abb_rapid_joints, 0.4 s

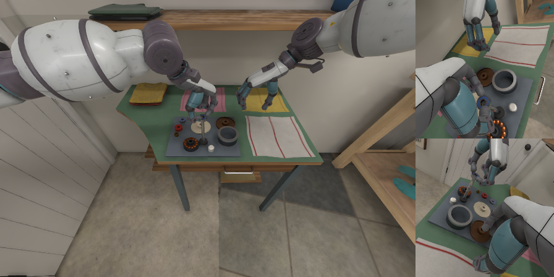R joints -19 139 37 95 -23 45 106, 753 -186 882, 0 0 -100, 9 100 0, 60, tips 21 18 153, 30 98 155, 6 98 154. L joints 123 43 -83 117 77 -70 37, 663 20 890, -16 4 -99, -76 64 15, 13, tips 24 -34 133, 26 -80 135, 8 -55 81. Torso joints 291. Base. Head 0 48. Camera 254 0 1238, 67 0 -74, 0 -100 0
T_ROB_R: MoveAbsJ [-19.0,139.0,37.3,95.2,-23.0,44.6,106.0], vmax, fine, tool0;
T_ROB_R: g_MoveTo 60.0;
T_ROB_R: Set_thumb [21.4,17.8,153.2];
T_ROB_R: Set_index [29.6,98.2,154.5];
T_ROB_R: Set_middle [6.1,98.2,154.2];
T_ROB_L: MoveAbsJ [123.1,43.4,-83.4,117.5,77.2,-69.5,37.3], vmax, fine, tool0;
T_ROB_L: g_MoveTo 12.9;
T_ROB_L: Set_thumb [24.5,-34.2,133.1];
T_ROB_L: Set_index [26.4,-79.6,135.3];
T_ROB_L: Set_middle [8.4,-55.4,80.5];
Set_torso [290.7];
Set_base [0.0,0.0,0.0];
Set_head [0.1,48.0];

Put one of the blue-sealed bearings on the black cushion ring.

T_ROB_R: g_MoveTo 60.6;
T_ROB_R: Set_thumb [21.6,17.6,153.2];
T_ROB_R: Set_index [29.6,99.2,155.0];
T_ROB_R: Set_middle [6.1,98.3,154.2];
T_ROB_L: MoveAbsJ [122.1,43.5,-83.7,117.5,76.1,-69.0,37.4], vmax, fine, tool0;
T_ROB_L: g_MoveTo 9.0;
T_ROB_L: Set_thumb [24.3,-34.9,131.7];
T_ROB_L: Set_index [27.0,-75.8,133.9];
T_ROB_L: Set_middle [8.4,-55.4,80.4];
Set_base [0.1,-0.1,0.0];
Set_head [-0.1,48.0];
